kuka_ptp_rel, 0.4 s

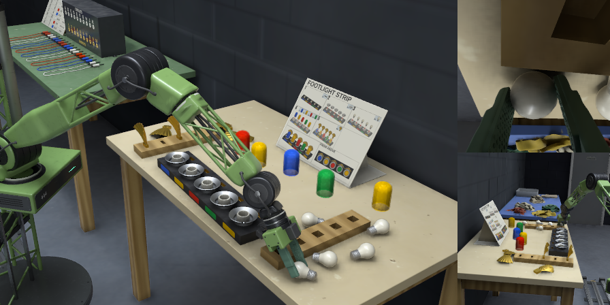R joints 17 54 76 -21 18 -162, 1109 -343 17, 50 -26 -83, 32 94 -11, 42. Torso joints 547. Base. Camera 1202 -1546 959, -21 87 -44, 97 23 0

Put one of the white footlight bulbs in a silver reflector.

PTP_REL {A1 -0.13, A2 -1.74, A3 -0.31, A4 2.88, A5 2.60, A6 -2.82}
GRIP(41.2)
